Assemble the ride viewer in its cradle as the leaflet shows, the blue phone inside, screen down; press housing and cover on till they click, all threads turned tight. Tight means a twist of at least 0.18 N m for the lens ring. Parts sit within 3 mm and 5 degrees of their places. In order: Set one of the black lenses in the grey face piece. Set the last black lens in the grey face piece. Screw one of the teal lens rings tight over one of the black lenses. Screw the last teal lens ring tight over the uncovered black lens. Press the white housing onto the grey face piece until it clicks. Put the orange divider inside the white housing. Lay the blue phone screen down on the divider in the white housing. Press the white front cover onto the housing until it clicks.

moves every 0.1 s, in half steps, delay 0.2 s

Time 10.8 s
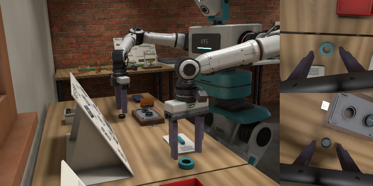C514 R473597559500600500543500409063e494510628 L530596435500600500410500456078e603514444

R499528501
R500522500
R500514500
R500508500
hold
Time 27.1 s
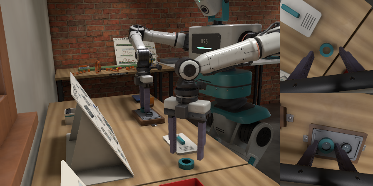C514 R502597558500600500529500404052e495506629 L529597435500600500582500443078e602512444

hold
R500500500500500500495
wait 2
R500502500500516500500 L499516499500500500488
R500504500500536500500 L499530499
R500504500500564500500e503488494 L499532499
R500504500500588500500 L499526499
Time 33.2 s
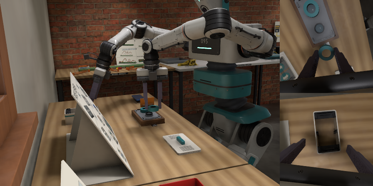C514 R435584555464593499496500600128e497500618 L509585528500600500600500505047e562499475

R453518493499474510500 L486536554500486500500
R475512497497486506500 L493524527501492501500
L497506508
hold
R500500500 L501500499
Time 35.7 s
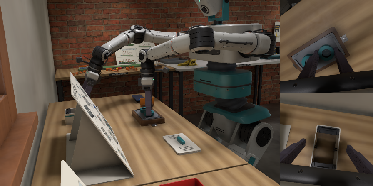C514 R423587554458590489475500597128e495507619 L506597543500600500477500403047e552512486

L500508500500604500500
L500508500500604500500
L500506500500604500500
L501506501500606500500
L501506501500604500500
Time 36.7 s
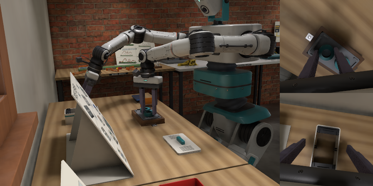C514 R423587554458590489475500597128e495507619 L505597543500600500418500557047e552516486

L501506501500604500500
L503506500500604500500
L503506500500604500500
L503506500500604500500
L503506500499600499500
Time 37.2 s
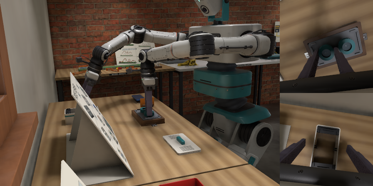C514 R423587554458590489475500597128e495507619 L505597543499600500502500600047e552517485

L503506500499576499500e499498504
Re501496499 L503506500499546499510
L501506499499522499505
hold
hold
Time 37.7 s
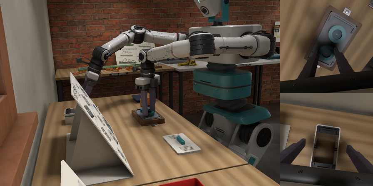C514 R423586554458590489475500597128e495506619 L506597544500600500565500576047e552517485

L500502500500500500500
hold
hold
hold
hold
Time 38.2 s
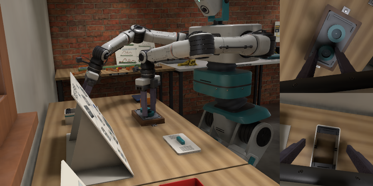C514 R423587554458590489475500597128e495506619 L506598543500600500565500576052e552517485

hold
L500498500500484500500
L500498500500464500500
L500498500500434500500
L500500500500408500500
L500500500500396500500
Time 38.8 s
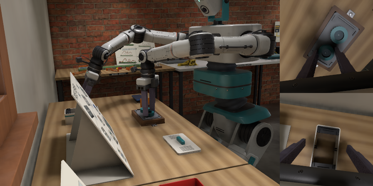C514 R423587554458590489475500597128e495506619 L506597543500600500549500587052e552517485

L500500500500392500500
L500500500500392500500
L500500500500392500500
L500500500500392500500
L500500500500392500500
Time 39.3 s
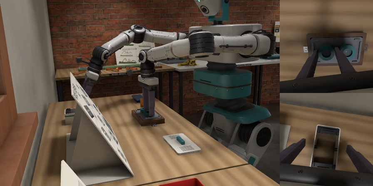C514 R423587554458590489475500597128e495506619 L506597543500600500453500588052e552516486

L500500500501392501500
L500500500501392501500
L500500500500392500500
L500500500500392500500
L500500500500392500500
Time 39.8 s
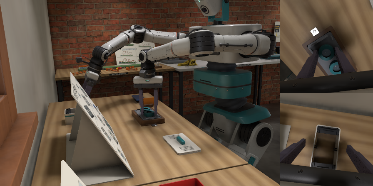C514 R423587554458590489475500597128e495506619 L506597543500600500400500505052e552515486

L500500500500392500500
L500500500500392500500e500488503
L500500500500394500500
L500500500500394500500
L500500500500392500500
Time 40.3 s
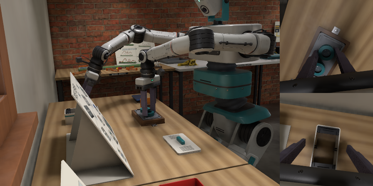C514 R423587554458590489475500597128e495506619 L506597543500600500444500417052e552513486

L500500500500392500500
L500500500500398500500
L500500500500424500500
L500500500500454500500e501490501
L500500500500480500500
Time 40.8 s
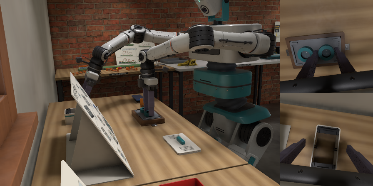C514 R423587554458590489475500597128e495506619 L506597543500600500537500407052e552511487

L500500500500494500500
hold
L500500500500500500491
hold
hold
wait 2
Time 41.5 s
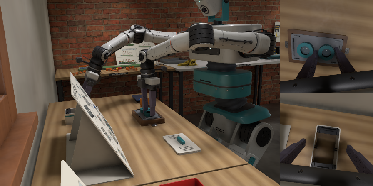C514 R423587554458590489475500597128e495506619 L506597543500600500551500414052e552509487

hold
L500500500500502500495
hold
hold
R500530500500500500480 L500502500500514500500
R499560501 L500504500500534500500
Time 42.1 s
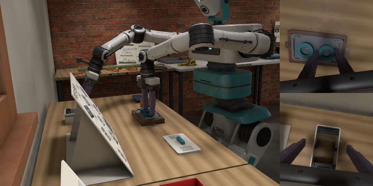C514 R423587554458590489475500597128e495506619 L506597543500600500550500413047e552510487

R499570501 L500504500500564500500
R499560499 L500504500500590500500
R499538499 L500504500500602500500
R500518500500500500460 L500504500500604500500
R501506501500500500460 L500504500500604500500
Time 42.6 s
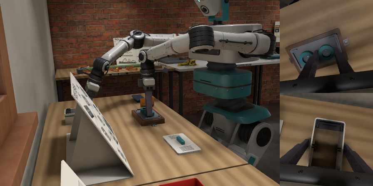C514 R423602554458590489475500597108e494514617 L506597543500600500487500401047e552512487

R500502500500500500460 L500504500500604500500
R500502500500500500490 L500504500500604500500
R500502500500500500490 L500504500500604500500
R500502500500500500490 L500504500500602500500e500502500
L500504500500602500500
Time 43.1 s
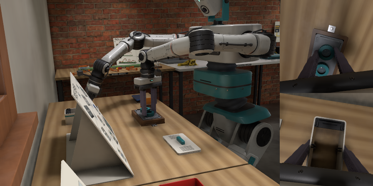C514 R423602554458590489475500597087e494515617 L506597543500600500415500447047e552514486

L500504500500604500500
L500504500500604500500
L500504500500604500500
L500502500500604500500
L500502500500604500500
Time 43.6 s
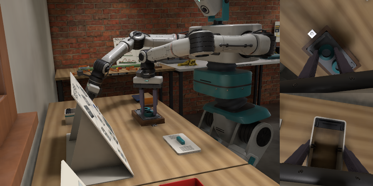C514 R423602554458590489475500597087e494515617 L506597543500600500408500540047e552515486

L500502500500604500500
L500502500500604500500
L500502500500602500500
L500502500500602500500
L500502500500598500500
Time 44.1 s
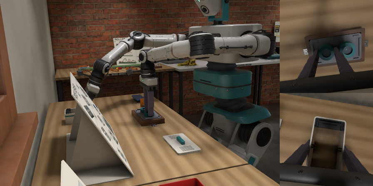C514 R423602554458590489475500597087e494515617 L506597543500600500483500599047e552517485

L500502500500574500500
L500502500500546500500
L500502500500524500500
hold
hold
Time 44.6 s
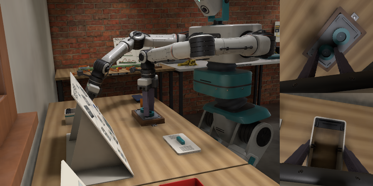C514 R423602554458590489475500597087e494515617 L506597543500600500546500589047e552518485

L500502500500506500510
L500502500500506500507
hold
hold
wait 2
R501498499500498500500 L499496501
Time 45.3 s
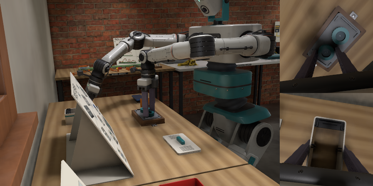C514 R423602554458590489475500597087e494515617 L506598543500600500548500588057e552518485

R513482499500490500500 L499480501
R525462497500480500500 L501464496500498500500e503472497
R544458496500472500500 L513460470500484500495
R557466494500466500500 L524468442500470500500
R562474494500464500500 L530480425500464500500
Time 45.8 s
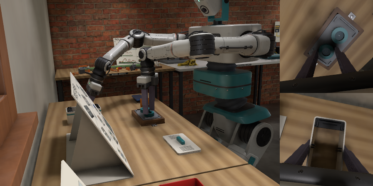C514 R427597553459590484465500594087e494509623 L506592542500600500547500588050e554514482

R565478494499464499500 L532488419500462500500
R565480494499464499500 L532494416500462497500
R566482496501464499500 L532498416500462497500
R566484496501464499500 L534500418500462500500
R566484496500464500500 L534502418500462500500
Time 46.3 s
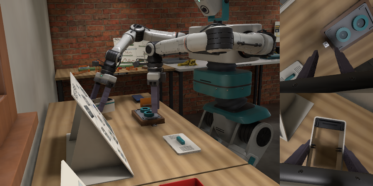C514 R443591552465590472438500578087e495504635 L513588523500600500518500598050e564512468

R568484497500466500500 L532502416499462499500
R568488497501466499500e507490527 L532504416499462499500
R568490497501464499500e507492524 L534506418499464499500
R568490497499464499500e506498523 L534510418500464500500
R571490497499464499500 L532512419500462500500
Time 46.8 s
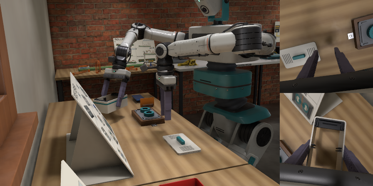C514 R461587550476590463415500553087e497502644 L522589500499600500481500598050e581512453

R571490497500464500500 L531516421499462499500
R569494498501464499500 L525524432499468499500e545506483
R568496497501464499500 L521526448500466500500e534506489
R569498498501464499500 L511516472500440500500e516502496
R569500498500464500500 L503506492499410499500
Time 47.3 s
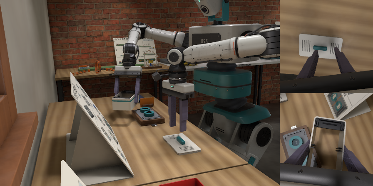C514 R481584549490590457402500521087e499502649 L530593478500600500449500586050e597514445

R568508500499464499500 L500500500499396499500
R565514500499466499500 L500498500500394500500
R552524498500470500500 L500500500500394500500
R535530499500476500500e494508489 L499500501500402500500
R518520501501486499500e496506493 L499500501500440500500
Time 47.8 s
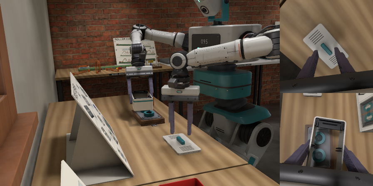C514 R499586549506590456401500487087e498505651 L532595475500600500402500522050e599515445

R504506501e499502499 L500500500500478500500
hold
R500500500500500500500
R500500500
R500508500
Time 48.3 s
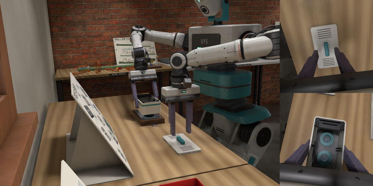C514 R504590549511590458403500475087e498506649 L532595475500600500403500474050e599515445

R499516499
R499518499
R500516500
R500514500
R500514500
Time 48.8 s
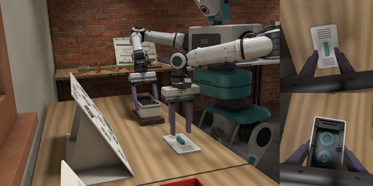C514 R504593548511590458403500475087e497507648 L531595475500600500403500475050e599515445

hold
hold
R499512501
R499522501
R500530503
R500538503
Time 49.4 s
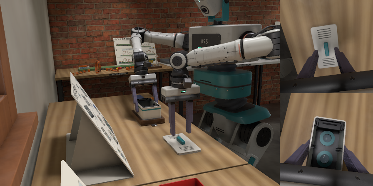C514 R504595548511590457403500475087e497509647 L532595475500600500403500475050e599515445

R500542503
R499544501
R499546501
R500544503
R500530503
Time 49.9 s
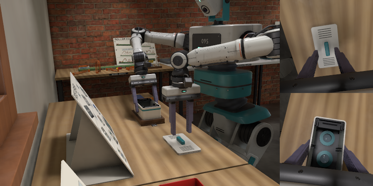C514 R504596548511590457403500475087e497509647 L532595475500600500403500475050e599515445

R500514503
R500508500
R500504500
R500502500
hold
